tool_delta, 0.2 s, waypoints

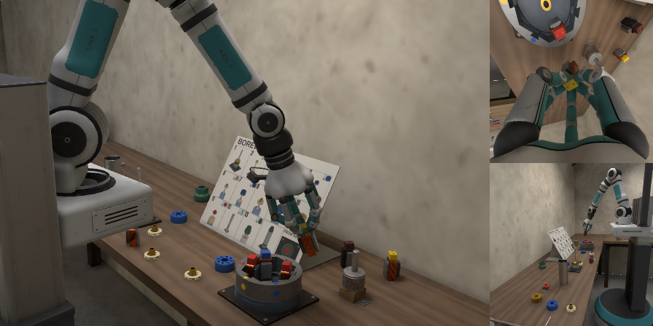R 136 433 1013, 36 93 5, 93 -35 -12, 16, tips 0 -17 146, 17 -5 146, 9 13 145, -9 13 145, -16 -5 146. Base. Camera 638, 1 28 96, 100 -2 0

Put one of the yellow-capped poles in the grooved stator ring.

R503475492512499471485t500508496i488503493m498491496r501493497l513503493
